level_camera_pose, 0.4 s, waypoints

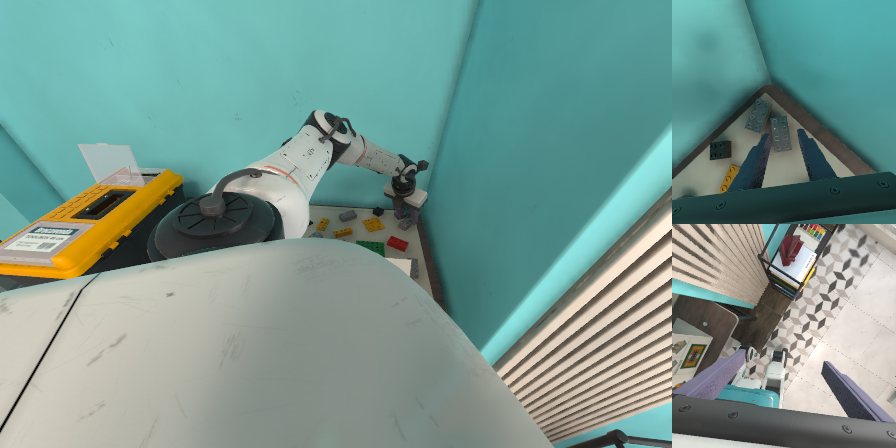R 303 188 -145, 0 100 0, 29 0 -96, 128. L 255 548 694, 30 90 32, 72 1 -69, 46. Base. Head 73 40. Camera 607, 0 64 77, 100 0 0
R576547214500600500529500404128 L564637424530590532572501431046 B500500500 E500500

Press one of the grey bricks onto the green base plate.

L565637425532588534573500431046
